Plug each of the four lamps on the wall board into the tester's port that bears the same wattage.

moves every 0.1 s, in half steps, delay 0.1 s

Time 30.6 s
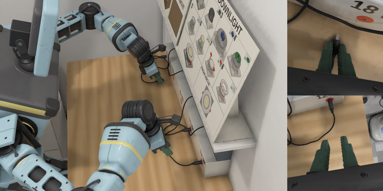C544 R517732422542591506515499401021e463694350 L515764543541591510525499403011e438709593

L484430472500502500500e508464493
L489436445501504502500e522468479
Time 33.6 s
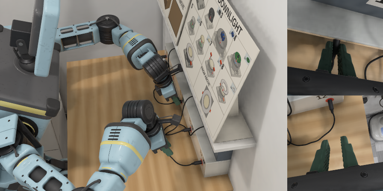C544 R518732422542591506515499401021e463694350 L531756502542591507517500401011e461706560

L497500499500500500515
L497500499500500500511
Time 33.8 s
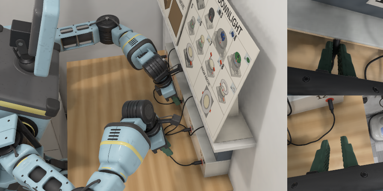C544 R517732422542591506515499401021e463694350 L531756502542591507516500401011e461706560

hold
hold
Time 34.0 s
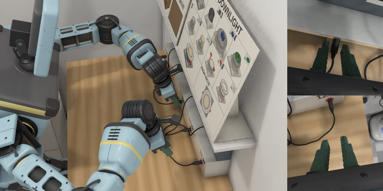C544 R517732422542591506515499401021e463694350 L530756501542591507516500401022e461706560

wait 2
L491474499
L480446497e498466505
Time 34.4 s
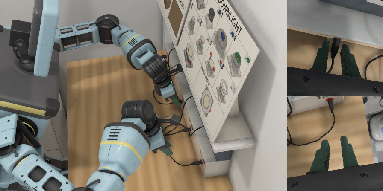C544 R517732422542591506515499401021e463694350 L530756501542591507516500401022e461706560

L457432492e490456519
L433434490e488462521
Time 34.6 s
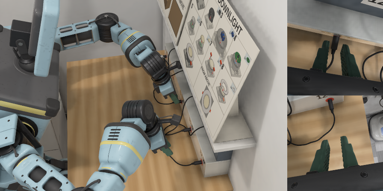C544 R517732422542591506515499401021e463694350 L528750501542591507516500401022e461702561

L420436490501500502500e486462522
L419440488
